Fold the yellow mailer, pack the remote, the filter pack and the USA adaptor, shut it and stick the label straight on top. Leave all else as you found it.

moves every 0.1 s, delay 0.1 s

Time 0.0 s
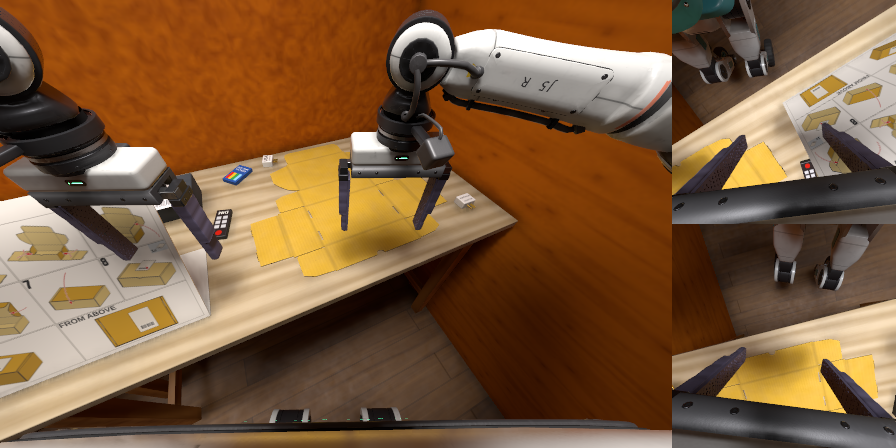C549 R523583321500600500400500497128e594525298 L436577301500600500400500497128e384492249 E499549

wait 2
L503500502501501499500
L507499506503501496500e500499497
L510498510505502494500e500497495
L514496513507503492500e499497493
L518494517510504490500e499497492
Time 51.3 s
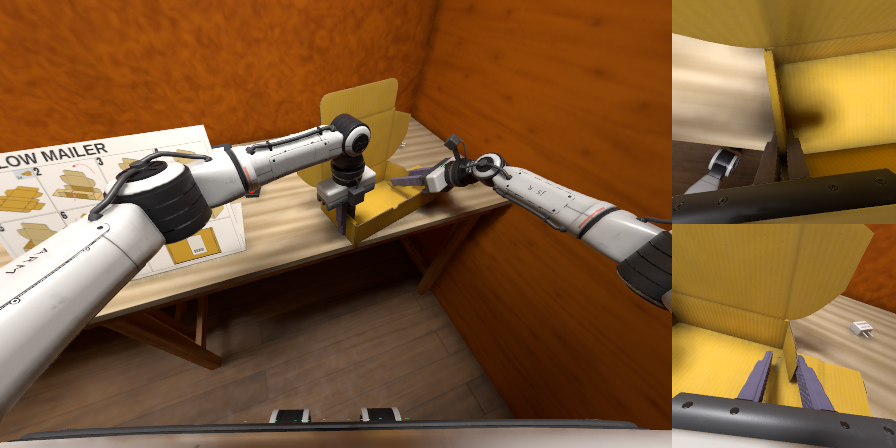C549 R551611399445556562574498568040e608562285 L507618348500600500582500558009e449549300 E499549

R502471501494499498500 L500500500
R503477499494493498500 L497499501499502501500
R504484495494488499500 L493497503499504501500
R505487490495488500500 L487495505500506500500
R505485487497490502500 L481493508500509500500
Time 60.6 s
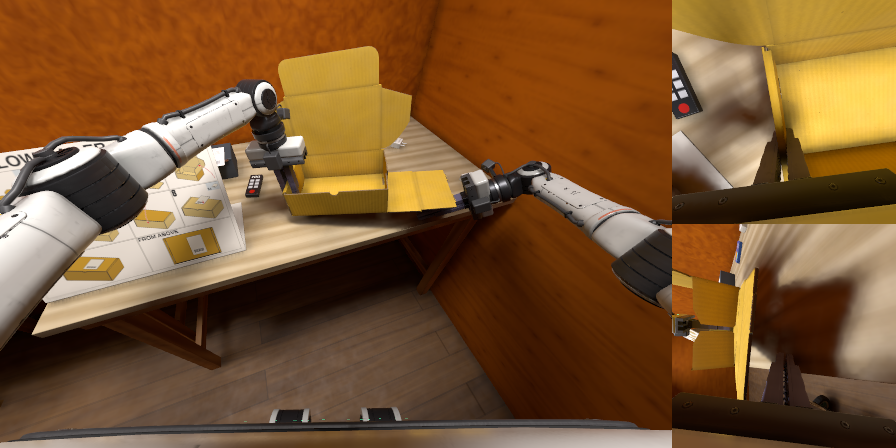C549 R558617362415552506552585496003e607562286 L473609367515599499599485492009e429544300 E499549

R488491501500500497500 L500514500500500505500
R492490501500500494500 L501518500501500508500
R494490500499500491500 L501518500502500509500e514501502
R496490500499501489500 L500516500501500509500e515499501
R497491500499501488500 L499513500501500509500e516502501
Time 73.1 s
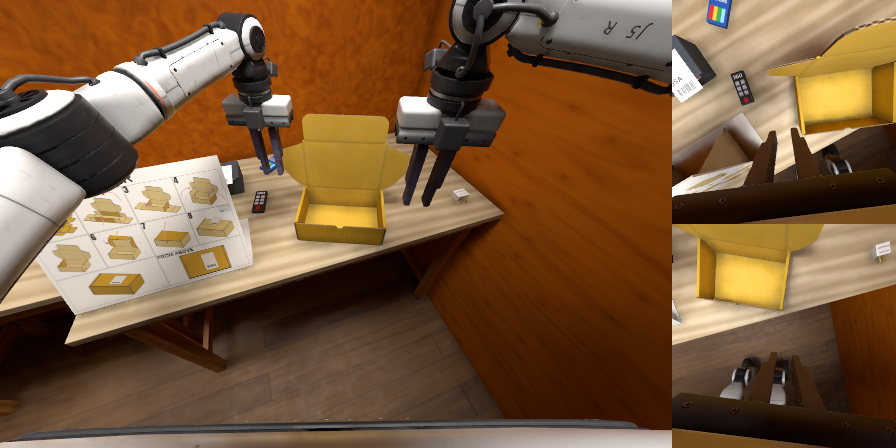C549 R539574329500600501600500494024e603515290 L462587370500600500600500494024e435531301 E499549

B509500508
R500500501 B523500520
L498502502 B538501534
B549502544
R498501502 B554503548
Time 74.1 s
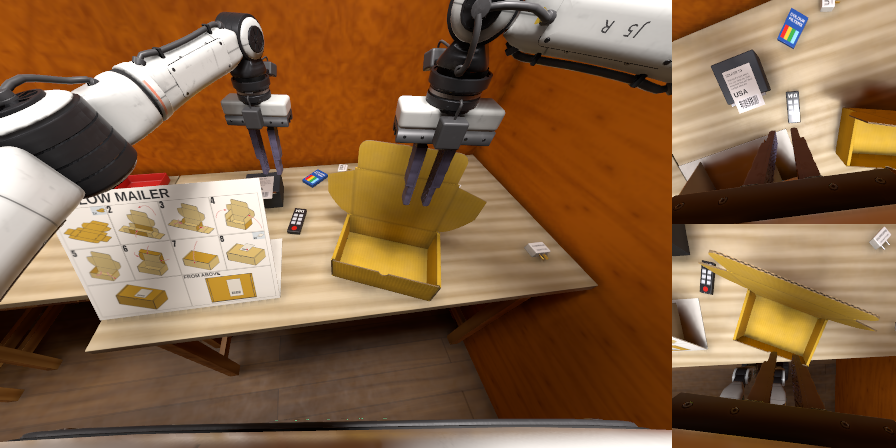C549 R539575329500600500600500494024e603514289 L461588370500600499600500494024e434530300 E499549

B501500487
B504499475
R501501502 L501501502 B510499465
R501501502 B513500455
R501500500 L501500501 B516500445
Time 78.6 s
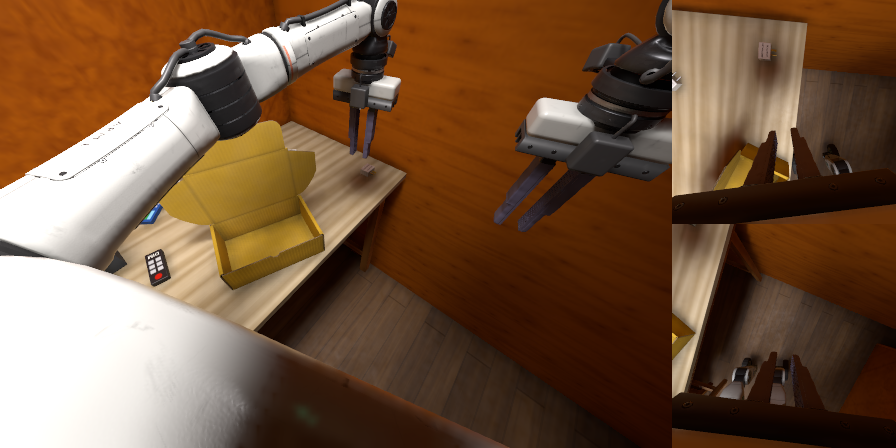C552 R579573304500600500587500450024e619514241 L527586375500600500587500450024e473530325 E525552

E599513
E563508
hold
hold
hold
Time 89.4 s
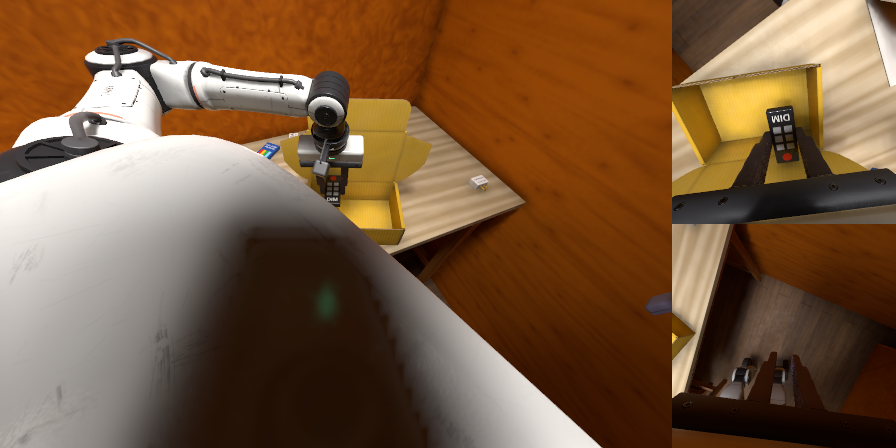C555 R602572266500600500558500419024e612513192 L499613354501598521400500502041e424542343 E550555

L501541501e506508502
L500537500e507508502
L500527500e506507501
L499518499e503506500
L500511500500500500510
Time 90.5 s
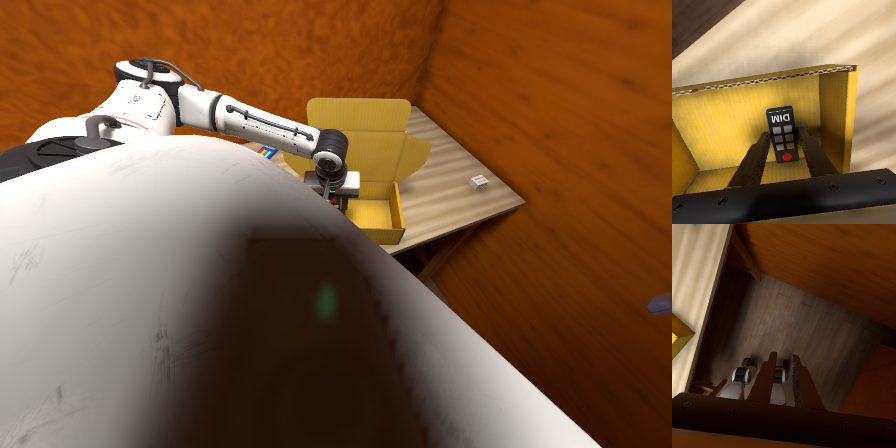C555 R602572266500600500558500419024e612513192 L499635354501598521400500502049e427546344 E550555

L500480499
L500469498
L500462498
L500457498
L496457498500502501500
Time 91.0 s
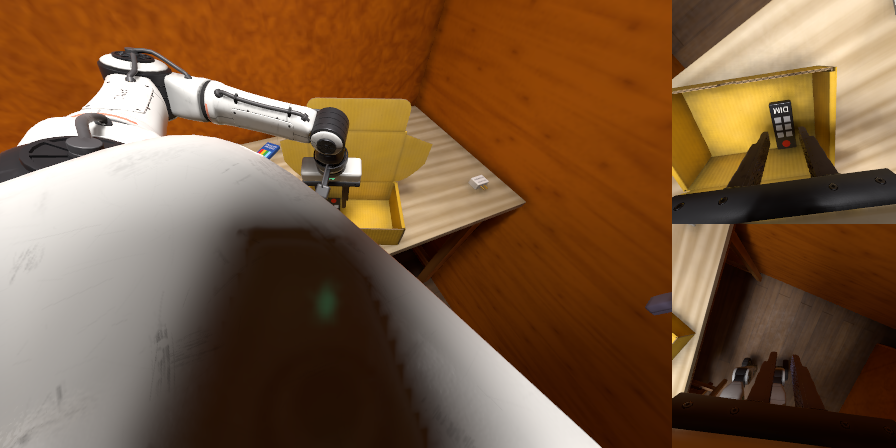C555 R602572266500600500558500419024e612513192 L499622353501598521400500502049e425543344 E550555

L477470498501511503500
L457485499501521505500
L447492503500527506500
L447492510499529507500
L450493518498530508500
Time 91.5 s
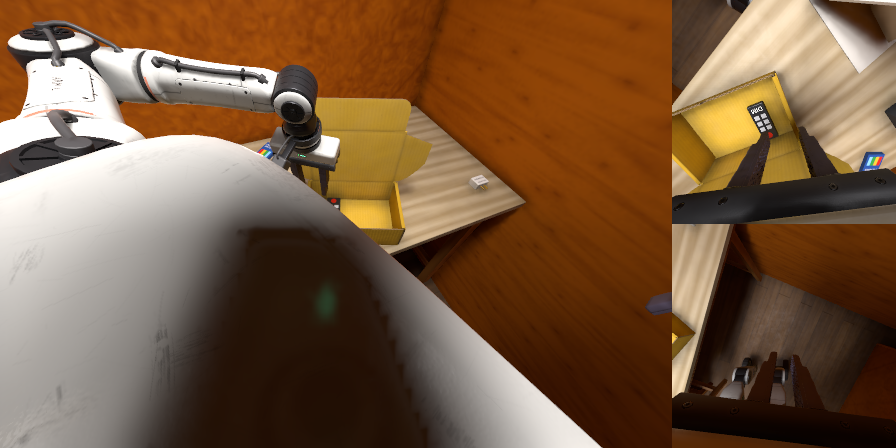C555 R602572266500600500558500419024e612513192 L484608353501598522404494529049e409533333 E550555

L453493525496530509540e475488471
L456493531495529509540
L460494535494529509540
L464495540493529509540
L468496543493528510532
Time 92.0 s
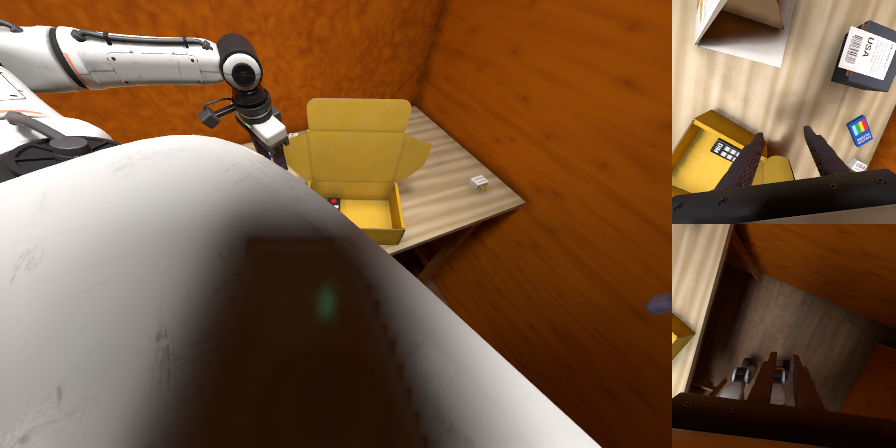C555 R603572266500600500558500419024e612513192 L459605367497599515435487575078e397526320 E550555

L471498545493527511500
L473499547493527511500
L476503549494527512500
L479507550495527514500
L484513550497527516500
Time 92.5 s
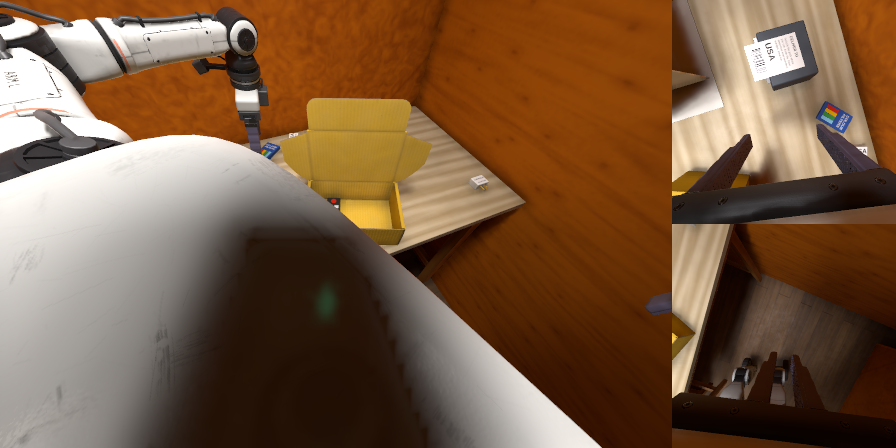C555 R602572266500600500558500419024e612513192 L443604392484599505482492598110e406531331 E550555

L489518551499527517500
L495524549500527518500
L500528545502525518500
L504525536504519515500
L506519525504514511500
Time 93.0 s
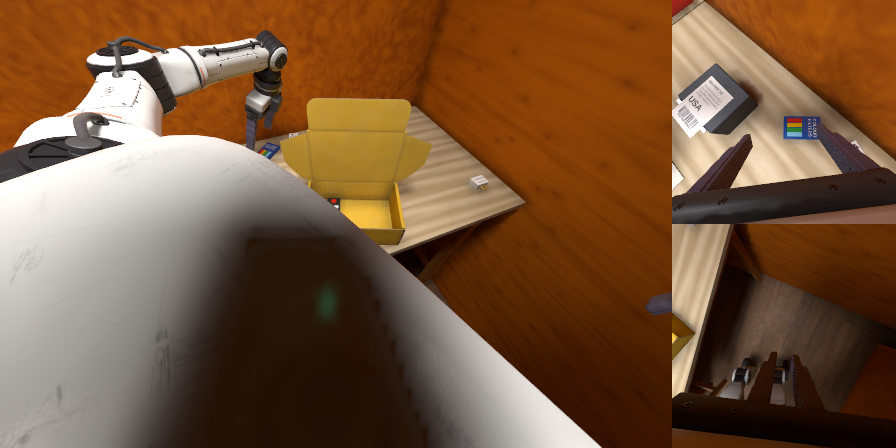C555 R602572266500600500558500419024e612513192 L437614417459590514531500595110e426543344 E550555

L505511513503508506500
hold
L501500501
hold
hold
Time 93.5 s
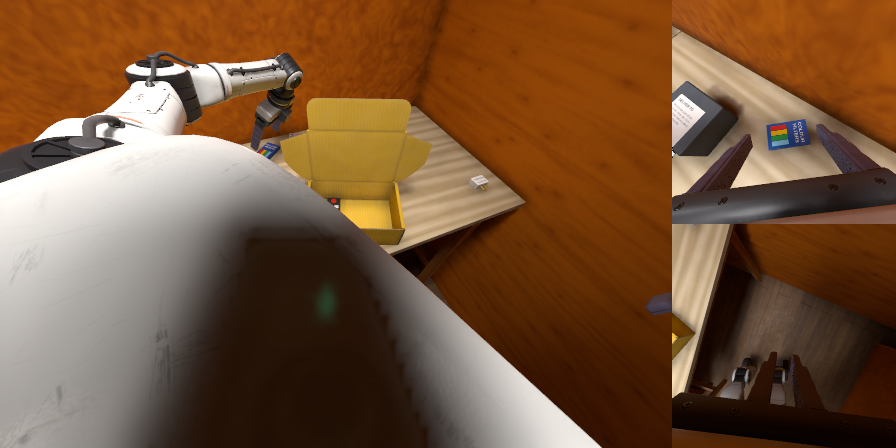C555 R602572266500600500558500419024e612513192 L438620424453585523543500590110e432547346 E550555

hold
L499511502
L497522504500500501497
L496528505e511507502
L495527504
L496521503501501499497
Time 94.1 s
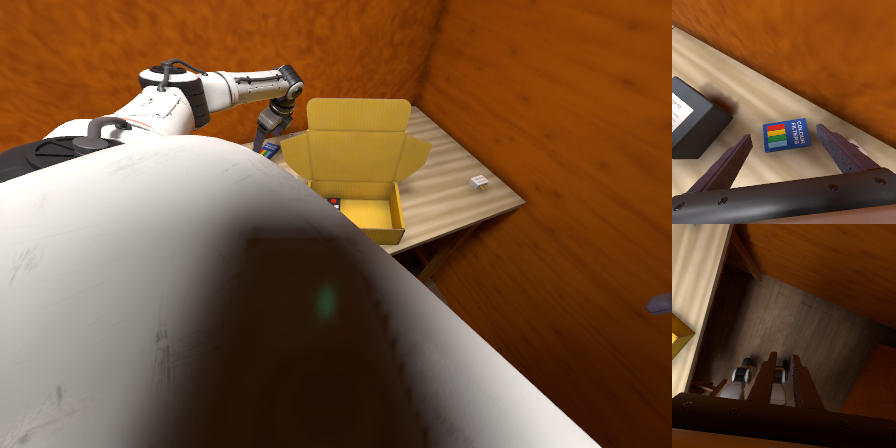C555 R602572266500600500558500419024e612513192 L437627425452585522543501590108e435549347 E550555

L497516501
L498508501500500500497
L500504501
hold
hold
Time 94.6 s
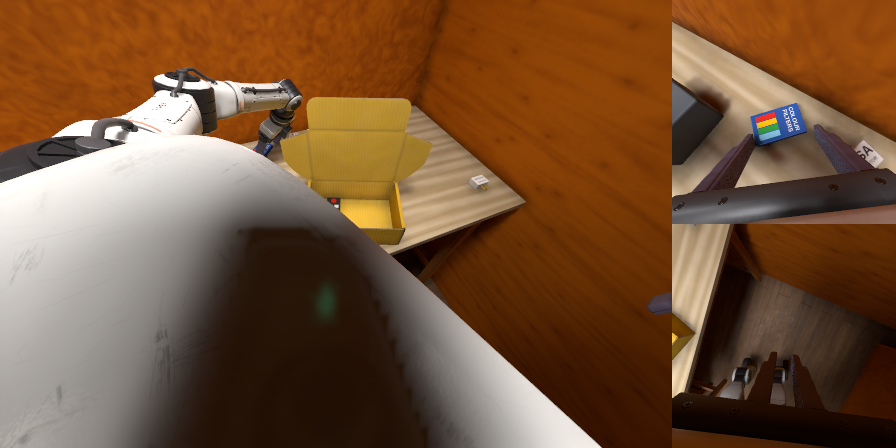C555 R602572266500600500558500419024e612512192 L436635426452585523543500590102e437552347 E550555

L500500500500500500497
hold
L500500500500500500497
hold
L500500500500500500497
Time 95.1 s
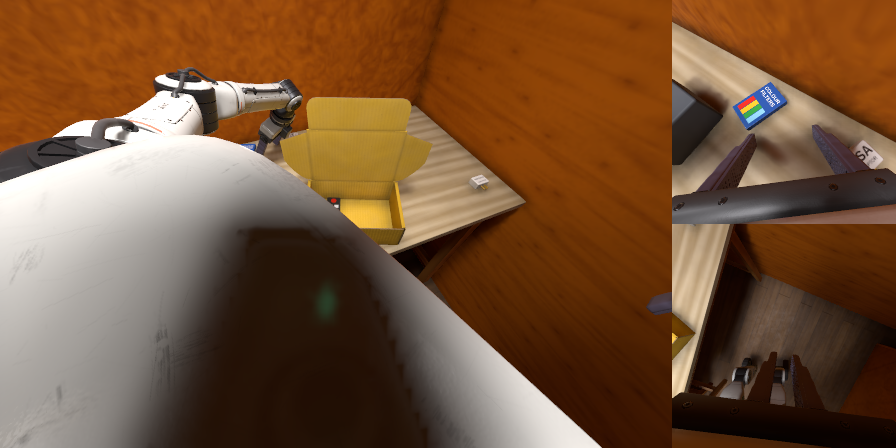C555 R602572266500600500558500419024e612512192 L436635426452585523543500590096e438552347 E550555

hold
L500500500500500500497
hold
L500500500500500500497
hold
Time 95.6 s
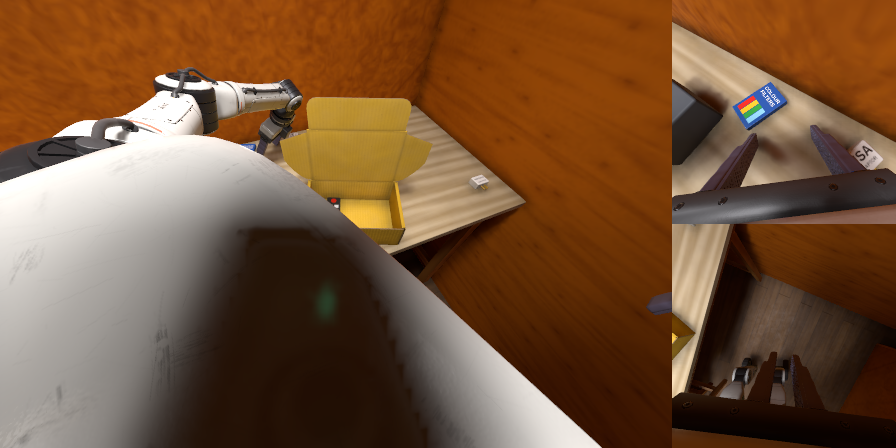C555 R602572266500600500558500419024e612512192 L436635426452585523544500590090e438552347 E550555

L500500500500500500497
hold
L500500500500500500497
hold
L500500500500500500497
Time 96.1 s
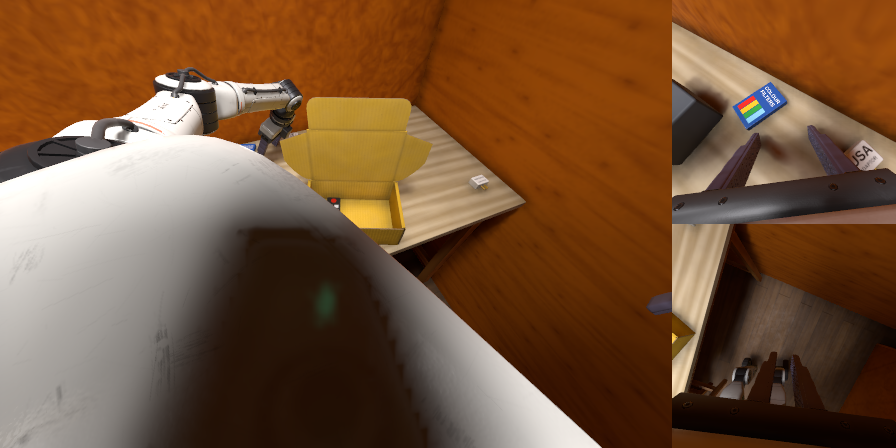C555 R602572266500600500558500419024e612512192 L436635426452585523544500590081e438552347 E550555

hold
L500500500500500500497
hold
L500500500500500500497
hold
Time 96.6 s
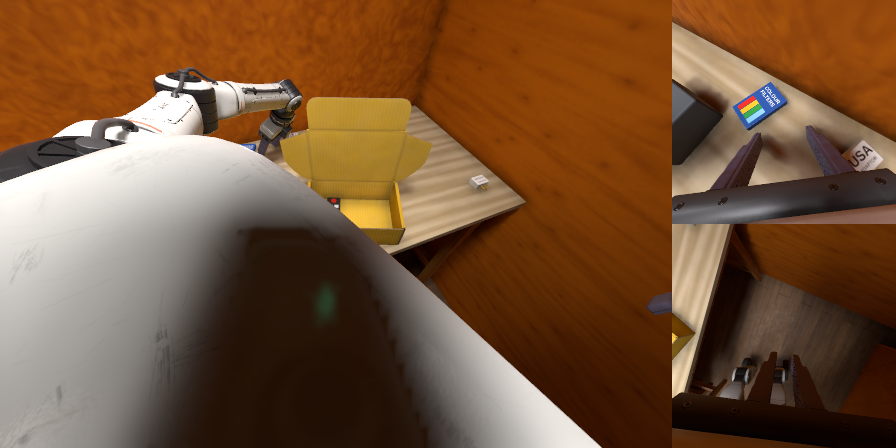C555 R602572266500600500558500419024e612512192 L436635426452585523544500590075e438552347 E550555

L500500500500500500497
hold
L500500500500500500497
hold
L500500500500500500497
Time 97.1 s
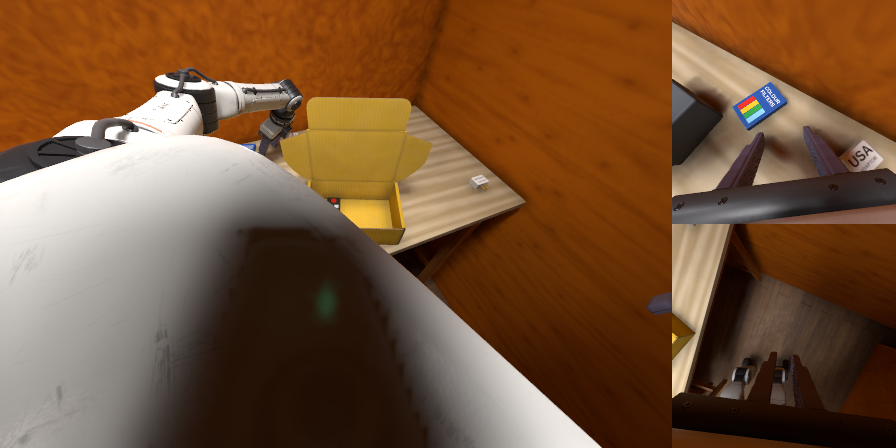C555 R602572266500600500558500419024e612512192 L436635426452585523544500590066e438552347 E550555

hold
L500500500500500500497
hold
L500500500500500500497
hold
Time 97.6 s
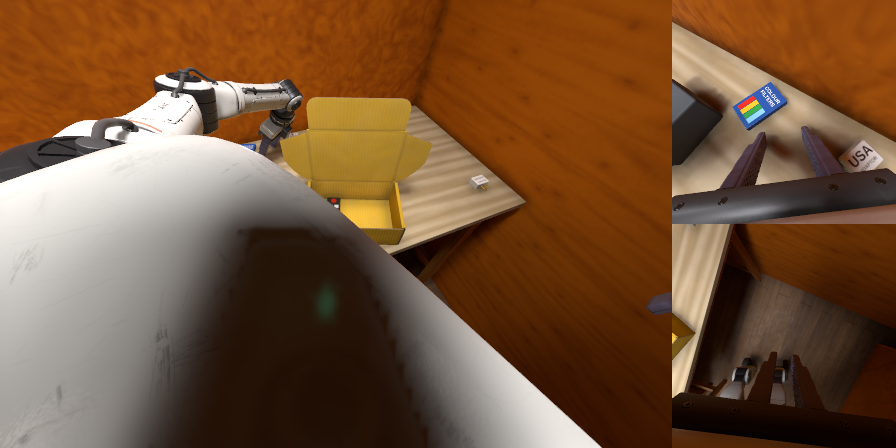C555 R602572266500600500558500419024e612512192 L436635426452585523544500590060e438552347 E550555

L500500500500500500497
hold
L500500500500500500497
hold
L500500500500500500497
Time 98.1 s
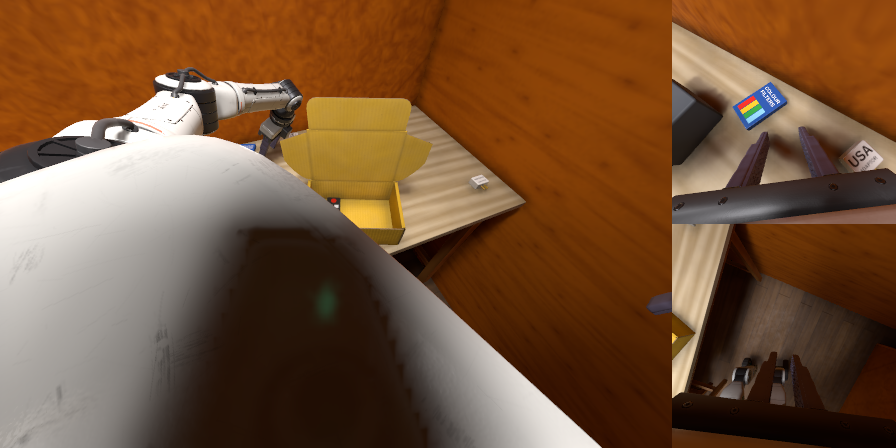C555 R602572266500600500558500419024e612512192 L436635426452585523544500590051e438552347 E550555

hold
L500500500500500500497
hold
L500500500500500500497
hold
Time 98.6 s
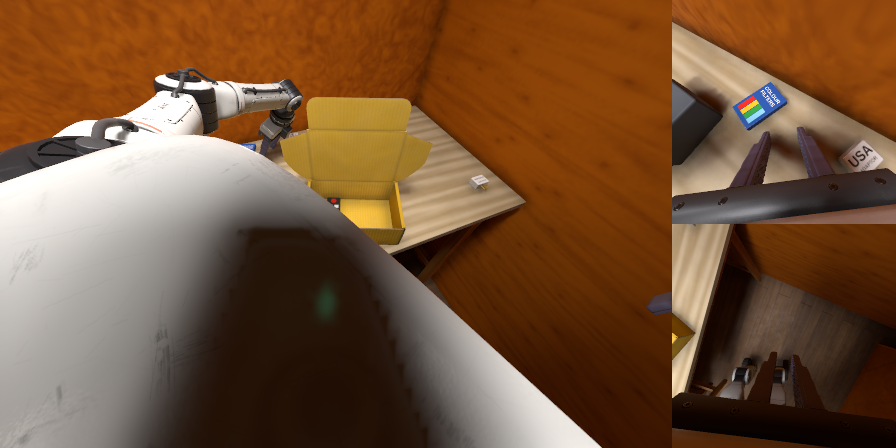C555 R602572266500600500558500419024e612512192 L436635426452585523544500590045e438552347 E550555

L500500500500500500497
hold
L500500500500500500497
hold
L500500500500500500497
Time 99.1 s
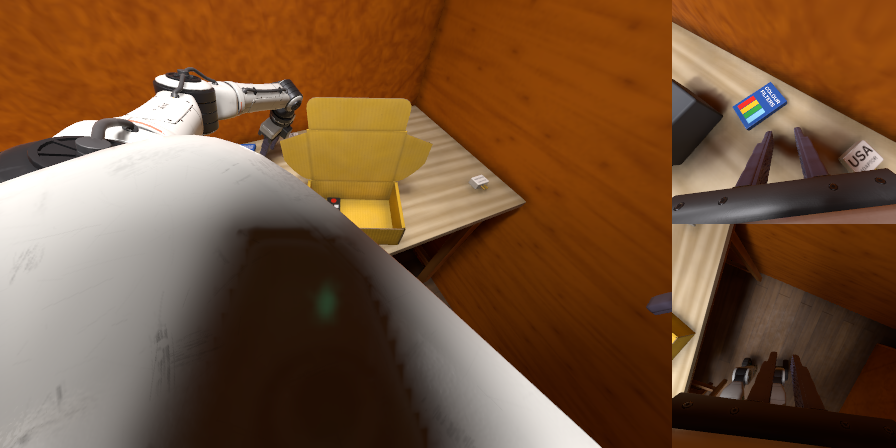C555 R602572266500600500558500419024e612512192 L436635426452585523544500590036e438552347 E550555

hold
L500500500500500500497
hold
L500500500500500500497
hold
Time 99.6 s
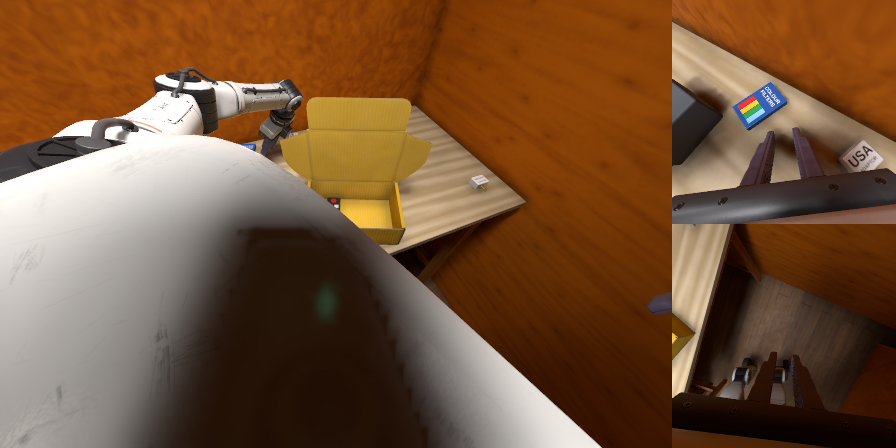C555 R602572266500600500558500419024e612512192 L436635426452585523544500590030e438552347 E550555

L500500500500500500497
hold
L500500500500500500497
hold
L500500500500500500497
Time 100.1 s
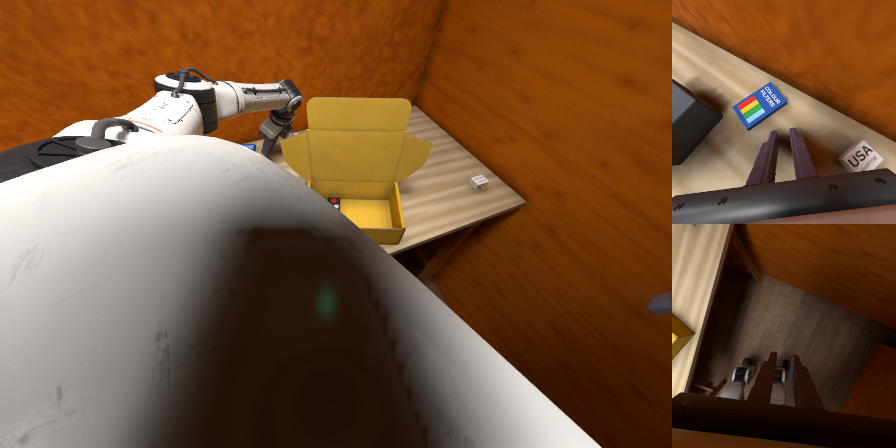C555 R602572266500600500558500419024e612512192 L436635426452585523544500590021e438552347 E550555

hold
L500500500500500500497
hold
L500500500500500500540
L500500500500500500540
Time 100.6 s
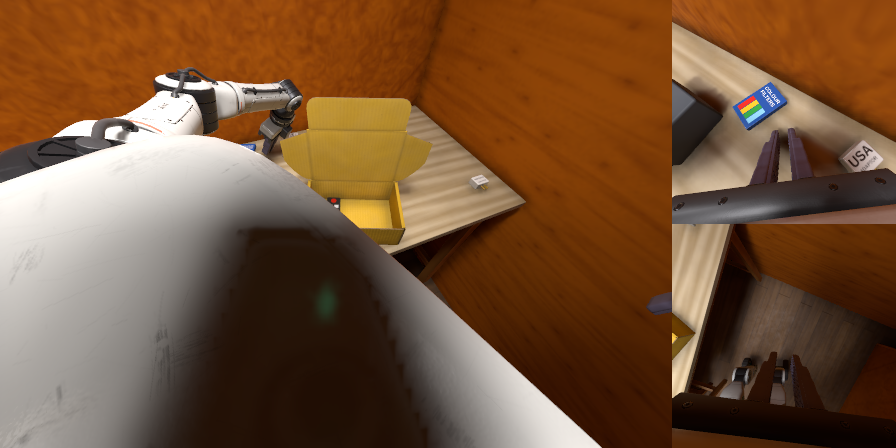C555 R602572266500600500558500419024e612512192 L436635426452585523544500590015e438552347 E550555

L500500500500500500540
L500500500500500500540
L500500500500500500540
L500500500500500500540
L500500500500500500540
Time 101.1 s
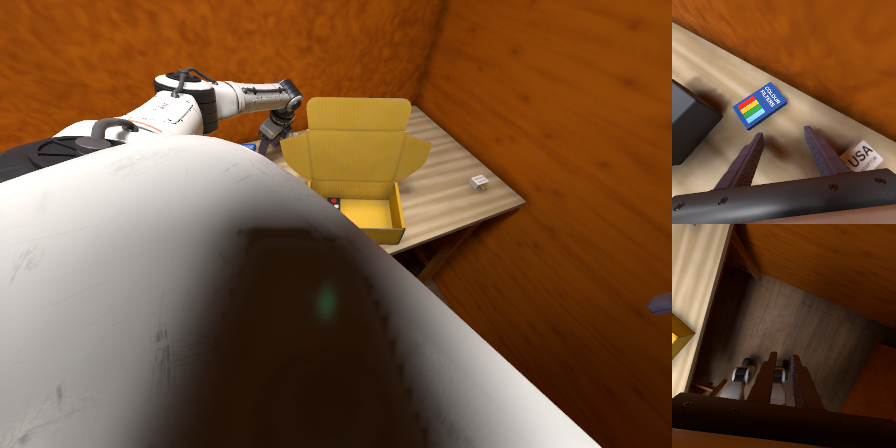C555 R602572266500600500558500419024e612512192 L436635426452585523544500590079e438552347 E550555

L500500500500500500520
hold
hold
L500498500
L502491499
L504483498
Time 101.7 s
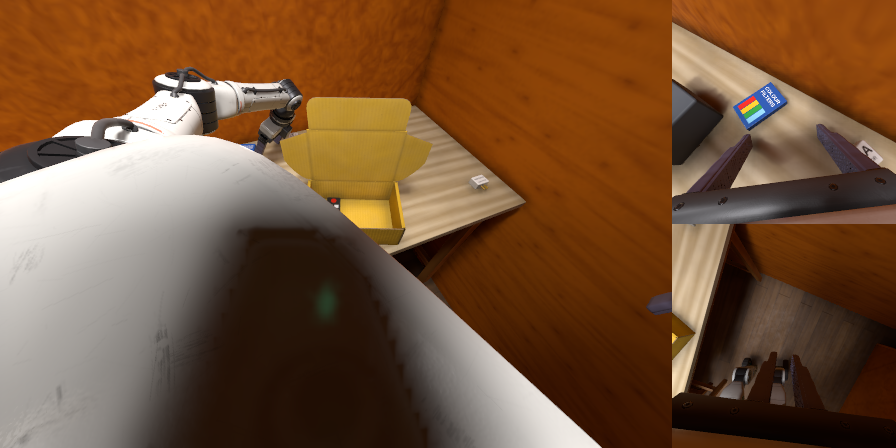C555 R602572266500600500558500419024e612512192 L436634426452585523543500590110e437552347 E550555

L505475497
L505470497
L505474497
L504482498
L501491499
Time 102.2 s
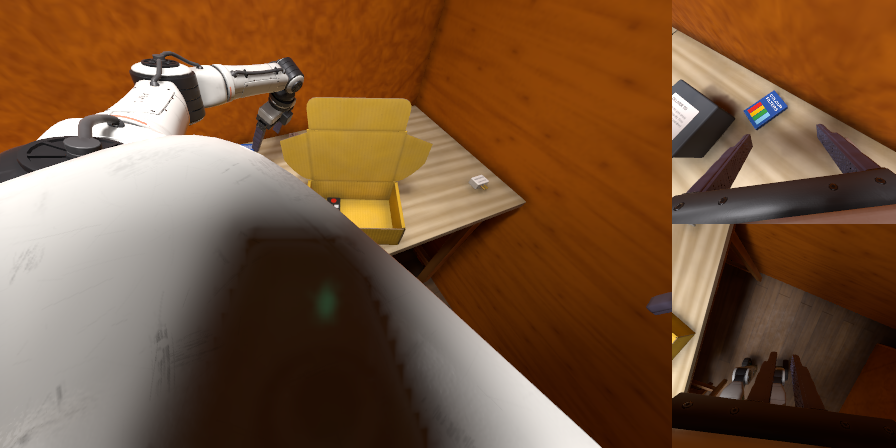C555 R602572266500600500558500419024e612512192 L439621425452585523544500590110e433547347 E550555

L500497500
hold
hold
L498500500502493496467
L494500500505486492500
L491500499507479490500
